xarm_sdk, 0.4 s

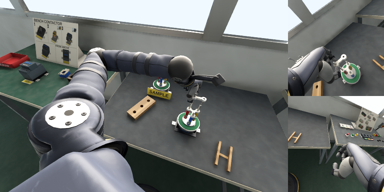R 360 -399 241, 0 26 -97, 100 0 0, 11, tips 17 28 106, 18 66 108, 6 43 74, -10 40 66, -21 39 59. L 495 192 213, 6 -21 -98, -98 -21 -1, 7, tips 18 -31 107, 18 -60 108, 7 -45 63, -10 -43 56, -22 -42 51. Base. Head 50 47. Camera 102 61 608, 44 52 -73, 76 -65 0
right.set_servo_cartesian([359.9, -399.5, 241.4, 180.0, -14.9, 90.2])
right.set_gripper_position(98)
right.move_thumb(16.7, 28.5, 105.8)
right.move_index(17.6, 65.7, 107.6)
right.move_middle(6.3, 43.4, 74.2)
right.move_ring(-9.8, 39.7, 65.7)
right.move_little(-21.3, 39.0, 59.2)
left.set_servo_cartesian([495.5, 192.1, 213.4, -179.4, -12.3, -77.8])
left.set_gripper_position(58)
left.move_thumb(17.6, -30.9, 106.5)
left.move_index(18.1, -60.3, 108.0)
left.move_middle(6.6, -44.8, 62.9)
left.move_ring(-10.1, -43.1, 55.9)
left.move_little(-22.0, -41.9, 50.7)
base.move(0.0, 0.0, 0.0)
head.move(49.6, 46.9)

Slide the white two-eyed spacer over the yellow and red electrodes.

right.set_servo_cartesian([359.9, -399.6, 241.3, 180.0, -14.9, 90.2])
right.set_gripper_position(96)
right.move_thumb(16.9, 28.6, 105.8)
right.move_index(17.5, 66.0, 107.5)
right.move_middle(6.3, 43.4, 74.3)
right.move_ring(-9.8, 39.8, 65.1)
right.move_little(-21.1, 38.9, 59.2)
left.set_servo_cartesian([495.6, 192.0, 211.0, -179.3, -12.3, -77.8])
left.set_gripper_position(0)
left.move_thumb(17.1, -32.8, 105.2)
left.move_index(19.2, -54.3, 104.3)
left.move_middle(6.6, -44.3, 63.3)
left.move_ring(-10.4, -42.4, 56.2)
left.move_little(-21.5, -41.5, 51.0)
base.move(-0.1, 0.0, 0.0)
